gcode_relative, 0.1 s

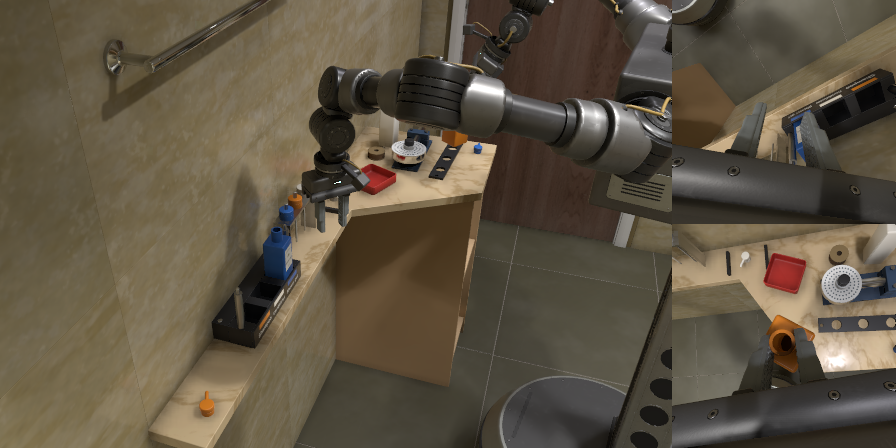R 523 -171 1105, 51 15 -85, 28 -96 0, 23. L 583 398 1011, 0 0 -100, 55 83 0, 38. Base. Camera 34 1372 1743, 40 -73 -55, -87 -48 0

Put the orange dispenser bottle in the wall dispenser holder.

T1 G91 G1 X0.1 Y8.7 Z7.7 A0.2 B0.1 C-1.8 S13.6
